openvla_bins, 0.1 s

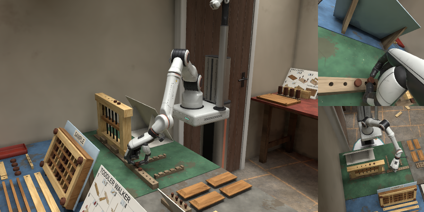R -126 329 1647, -8 95 28, -100 -7 -7, 7, tips 24 45 154, 25 84 157, 9 62 97, -14 58 86, -31 57 78. Base. Camera 1595, 0 -96 -29

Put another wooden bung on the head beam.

125 114 125 128 129 129 6 128 128 128 128 128 128 128 128 128 128 128 128 128 128 128 128 128 128
